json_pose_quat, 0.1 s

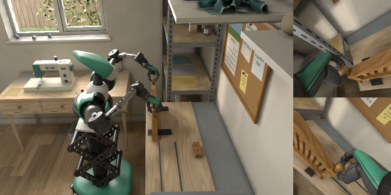R 439 -181 256, 0 0 -100, 98 19 0, 29, tips 15 25 124, 24 69 125, 6 70 125, -10 41 57, -22 41 52. L 441 268 251, 0 -1 -100, -97 -25 0, 27, tips 16 -26 124, 23 -67 125, 6 -68 125, -10 -41 57, -22 -41 52. Base. Camera 425 -1531 1185, -2 85 -52, 100 1 -3
{"right": {"position": [0.439, -0.181, 0.256], "rotation": [0.003, -0.636, -0.772, -0.001], "gripper": 0.029, "thumb": [0.015, 0.025, 0.124], "index": [0.024, 0.069, 0.125], "middle": [0.006, 0.070, 0.125], "ring": [-0.010, 0.041, 0.057], "little": [-0.022, 0.041, 0.052]}, "left": {"position": [0.441, 0.268, 0.251], "rotation": [0.002, 0.790, -0.613, 0.003], "gripper": 0.027, "thumb": [0.016, -0.026, 0.124], "index": [0.023, -0.067, 0.125], "middle": [0.006, -0.068, 0.125], "ring": [-0.010, -0.041, 0.057], "little": [-0.022, -0.041, 0.052]}, "base": [0.000, 0.000, 0.000]}

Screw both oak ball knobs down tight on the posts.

{"right": {"position": [0.439, -0.179, 0.255], "rotation": [0.003, -0.762, -0.648, -0.001], "gripper": 0.014, "thumb": [0.017, 0.036, 0.122], "index": [0.023, 0.063, 0.124], "middle": [0.006, 0.063, 0.124], "ring": [-0.010, 0.042, 0.056], "little": [-0.021, 0.041, 0.051]}, "left": {"position": [0.442, 0.267, 0.252], "rotation": [0.003, 0.691, -0.723, 0.002], "gripper": 0.012, "thumb": [0.016, -0.038, 0.121], "index": [0.023, -0.061, 0.124], "middle": [0.006, -0.062, 0.123], "ring": [-0.010, -0.042, 0.056], "little": [-0.021, -0.042, 0.051]}}
